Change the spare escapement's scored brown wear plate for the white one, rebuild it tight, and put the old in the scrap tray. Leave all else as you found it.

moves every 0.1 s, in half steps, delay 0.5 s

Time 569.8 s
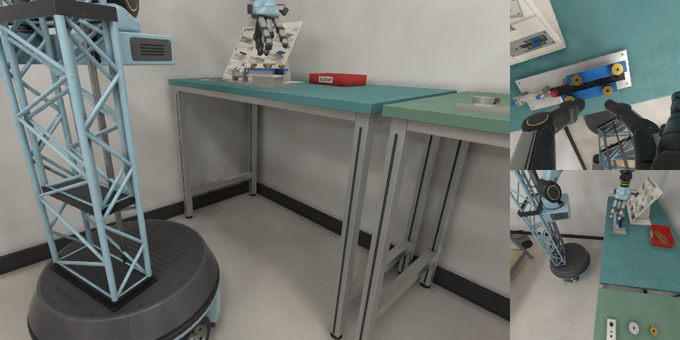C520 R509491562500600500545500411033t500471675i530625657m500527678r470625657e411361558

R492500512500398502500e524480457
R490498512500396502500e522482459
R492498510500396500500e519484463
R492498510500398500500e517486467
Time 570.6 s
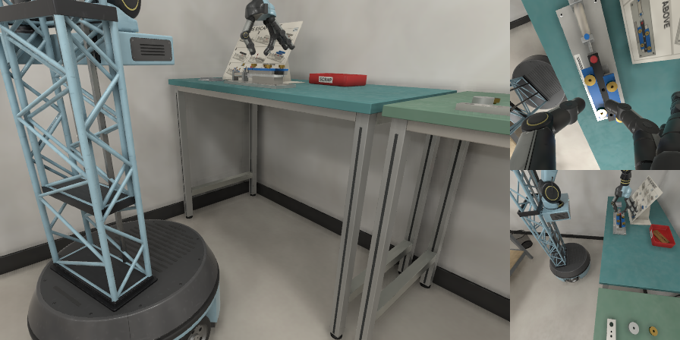C520 R505490567500600500587500549033t500471675i530625657m500527678r470625657e421348536

R492500510500402500500e515494477
R492500510500400500500e515494479
R492500510500402500500e515496481
R494506512500416500500e514498489
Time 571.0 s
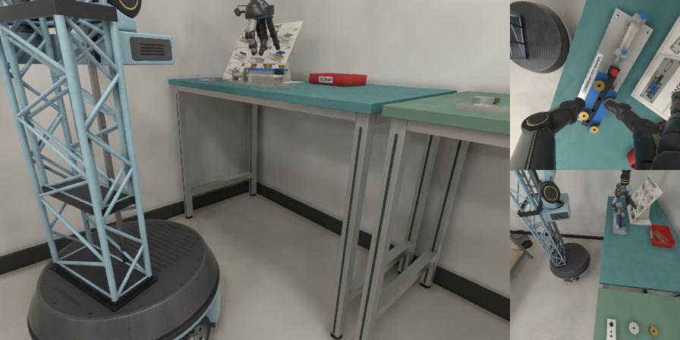C520 R504490569500600500541500591033t500471675i530625657m500527678r470625657e424347532

R492512512500432500500e514502497
R492520508500460500500e512506504
R496526504e512508510
R498522502e510508512
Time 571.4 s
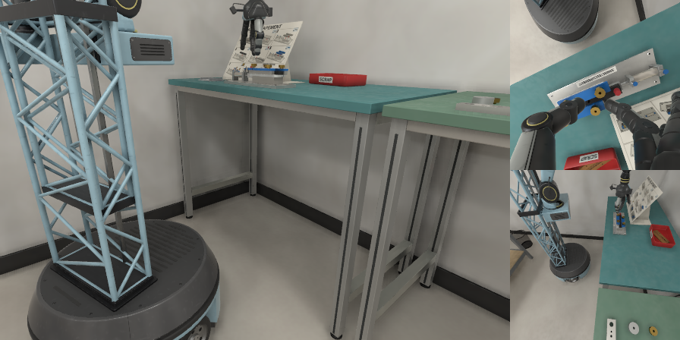C520 R502490571500600499462501592033t500471675i530625657m500527678r470625657e428345526

R500516500e506504508
R500508498e504504504
R500506498e504502502
Re502502502
